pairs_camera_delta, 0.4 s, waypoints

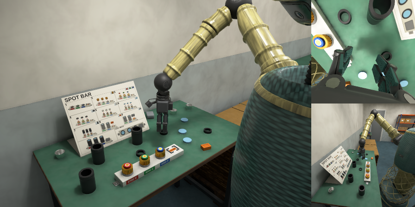R 35 111 1172, 0 91 41, 10 -41 91, 66. Base. Camera 1496, 0 -91 -41

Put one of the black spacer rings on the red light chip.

position x=+10 y=-7 z=+110 rotation rx=+0.6 ry=+0.5 rz=+0.0 | base forward=+0 left=+0 turn_left=+0.0
